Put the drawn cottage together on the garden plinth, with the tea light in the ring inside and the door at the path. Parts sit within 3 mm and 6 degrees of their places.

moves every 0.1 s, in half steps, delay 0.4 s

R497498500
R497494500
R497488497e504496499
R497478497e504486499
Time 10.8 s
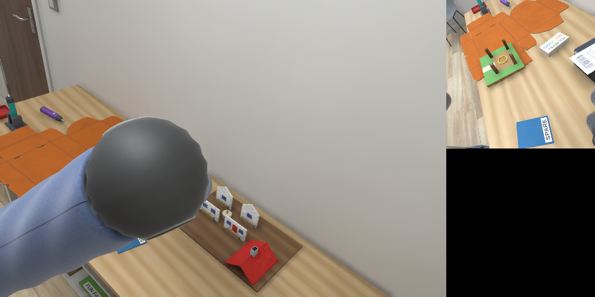C536 R462690457448563558586536537152t500408677i515590678m485590678e489562321

R496468499e507476501
R497462500e507468501
R497454500e504462499
R499446499e500460494
R497446497e500460494
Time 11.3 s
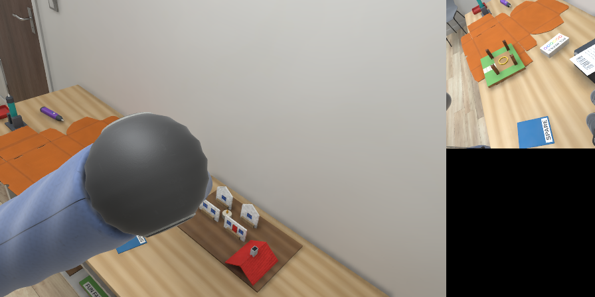C536 R462687457448562558586536537152t500408677i515590678m485590678e489558321

R496450499e503462497
R497456500e507466501
R497458500e507464501
R499456499e506464500
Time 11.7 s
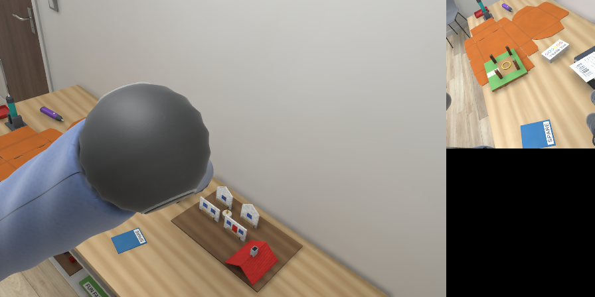C536 R462679457448563558586536537152t500408677i515590678m485590678e489551321

R497456497e506464500
R496454499e506464500
R496452499e504462499
R497454500e506464500
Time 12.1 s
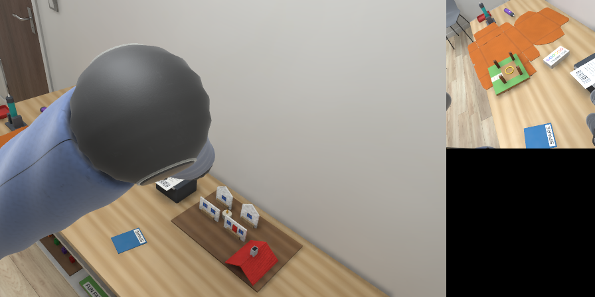C536 R462670457448563558586536537152t500408677i515590678m485590678e488542320

R499458499e507464501
R499456499e506464500
R496456499e506464500
R496454499e506464500
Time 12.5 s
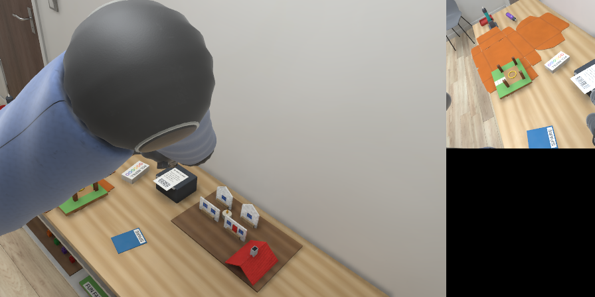C536 R462660457448563558586536537152t500408677i515590678m485590678e488533320

R496454499e507464499
R496454499e507462499
R496456499e507462501
R499454499e506462500
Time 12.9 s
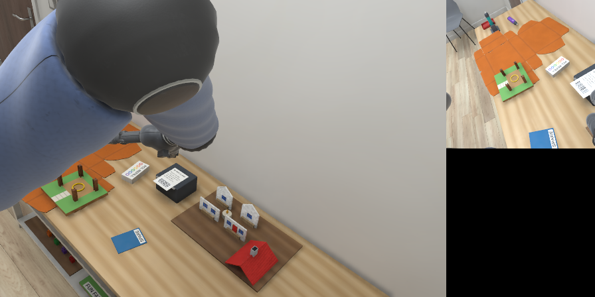C536 R462652457448563558586536537152t500408677i515590678m485590678e488524320

R499454499e504462499
R496454499e504464499
R496458499e506466500
R496458499e506466500
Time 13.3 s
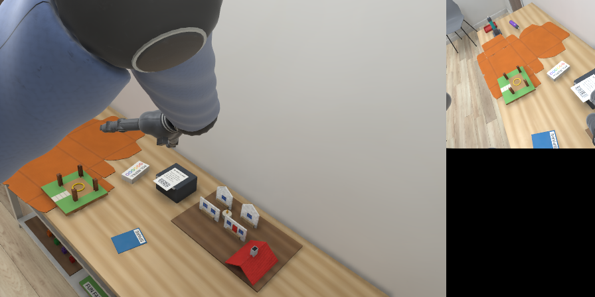C536 R462643457448563558586536537152t500408677i515590678m485590678e489515320

R497458500e506466500
R497460500e507468501
R497470497e511470506
R497480497e513480504
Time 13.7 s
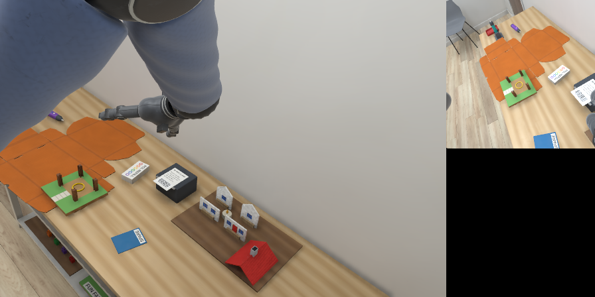C536 R462634457448563558586536537152t500408677i515590678m485590678e488506320

hold
hold
hold
R496494499
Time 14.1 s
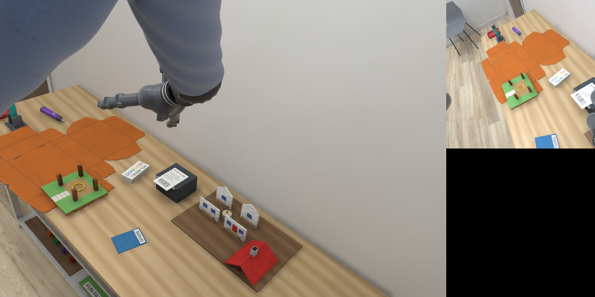C536 R462626457448563558586536537152t500408677i515590678m485590678e489498321

hold
R497498497t500503500i500497500m500497500
R506514486503506497500t500512500i500489500m500489500e523534466
R516536473506512494500i500488500m500488500e533552445
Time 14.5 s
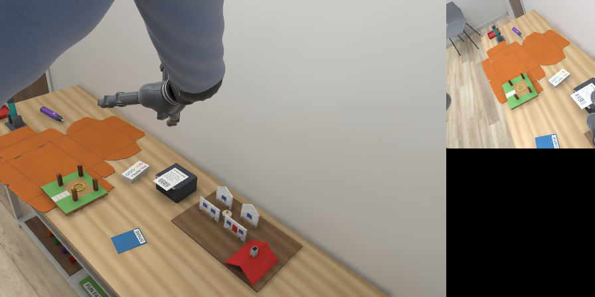C536 R462626457448563558586536537152t500408677i515590678m485590678e489497321

R524560459508520492500t500510499i500489499m500489499
R531578452509528489500t500508499i500490499m500490499
R533586451507530487500t500507500i500489500m500489500e524538473
R531588452507532487500t500506500i500488500m500488500e530544479
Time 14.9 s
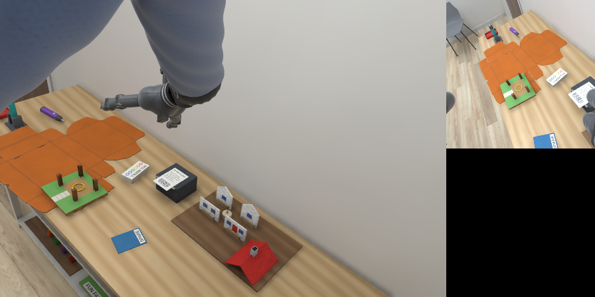C536 R464630455452562562588534534140t500418677i515580679m485580679e493502315

R530590453504532487500t500506500i500488500m500488500e535554482
R528594455503534489500t500507500i500488500m500488500e542566486
R530594459503532492500t500508500i500488500m500488500e548578492
R530596465501532493500t500508500i500488500m500488500
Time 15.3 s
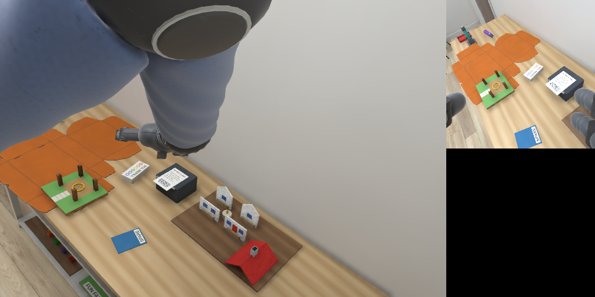C536 R471645446468562572594526519121t500426677i515569678m485569678e496508310

R530598476497532494500t500509500i500495500m500495500
R528600489496530496500t500509500i500495500m500495500
R530598510494528497500t500510500i500498500m500498500
R534592528493528499500t500498500i500499500m500499500
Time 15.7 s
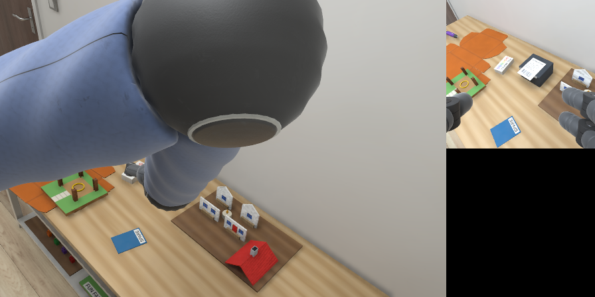C536 R479668437492561579598519495095t500436677i515553678m485553678e508527306

R537578548492526500500t500504500i500494500m500494500
R538564561490522501500t500502500i500499500m500499500
R537548562489518503500
R535534555489516503500t500501500
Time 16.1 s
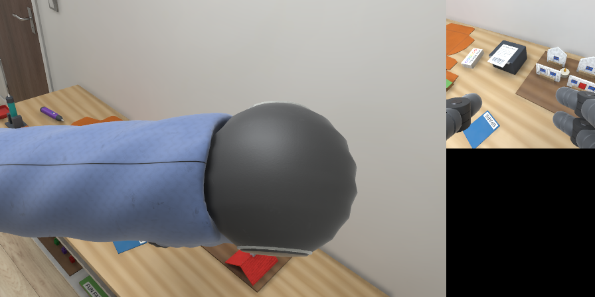C536 R486690438509564576595517474082t500445677i515549678m485549678e519553306

R532526550489514503500t500506500i500496500m500496500
R531524548489512503500t500502500i500499500m500499500
R534522548489512503500t500506500i500496500m500496500
R535520550489512503500t500500499i500503500m500503500
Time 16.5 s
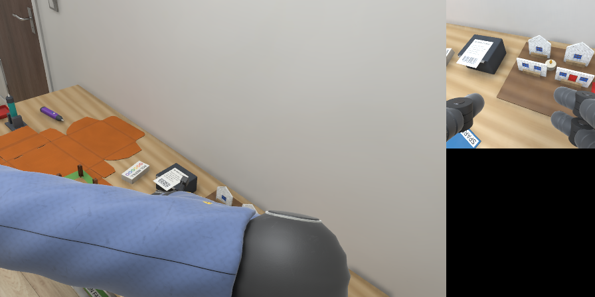C536 R495702450518570570590517460079t500447677i515548678m485548678e525582306

R534518548486512503500t500500499
R534518548484510504500t500499500
R537518551484510504500
R540520551483510503500
